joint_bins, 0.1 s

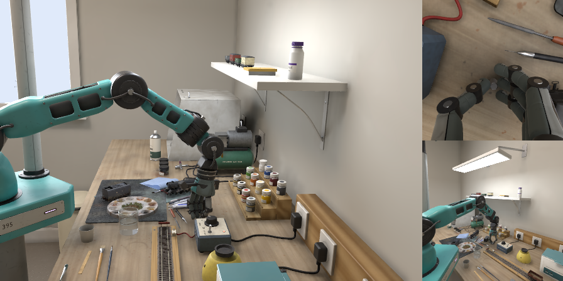R joints -57 68 65 6 55 -113, 360 480 26, -3 -15 -99, -97 26 -1, 8, tips 0 -11 121, 19 9 122, 0 12 123, -19 9 122. Camera 1089 -434 565, -59 77 -24, 79 61 3

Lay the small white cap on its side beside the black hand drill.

131 121 145 120 106 131 0 128 128 128 128 128 128 128 128 128 128 128 128
